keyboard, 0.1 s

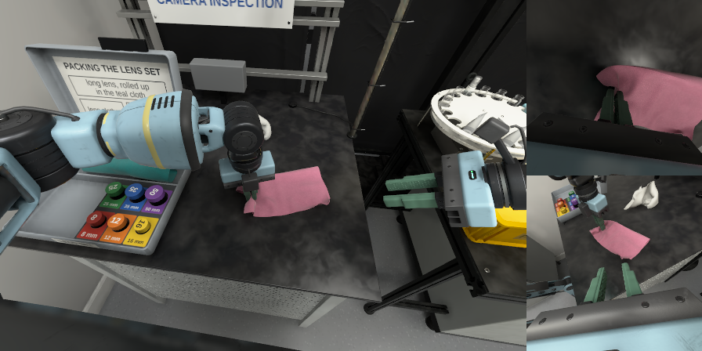R 234 320 229, -71 62 34, 43 0 90, 28. L -31 446 312, 3 100 1, 98 -4 21, 4. Base. Head 8 50. Camera 462, 0 77 64, 100 0 0

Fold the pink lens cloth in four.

L> a1 r11 j1
